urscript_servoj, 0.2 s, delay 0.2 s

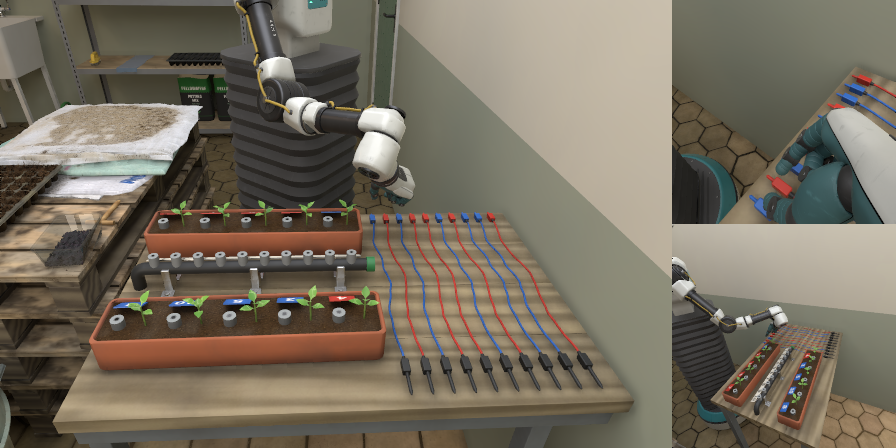R joints 29 18 69 62 -107 -42, 434 -235 83, -52 23 -82, 51 85 -8, 9, tips 15 30 124, 16 64 125, 6 44 74, -10 40 66, -22 39 60. Torso joints 439. Base. Camera 881 -1055 586, -49 69 -53, 81 58 1
servoj([0.5075, 0.3223, 1.2010, 1.0759, -1.8665, -0.7296])
rq_move(231)
set_thumb([0.015, 0.030, 0.124])
set_index([0.016, 0.064, 0.125])
set_middle([0.006, 0.044, 0.074])
set_ring([-0.010, 0.040, 0.066])
set_little([-0.022, 0.039, 0.060])
set_torso([0.439])
set_base([0.000, 0.000, 0.0000])

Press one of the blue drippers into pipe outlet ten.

servoj([0.5353, 0.2946, 1.0555, 1.0142, -1.8087, -0.8432])
set_index([0.015, 0.064, 0.125])
set_ring([-0.010, 0.040, 0.067])
set_little([-0.021, 0.039, 0.060])
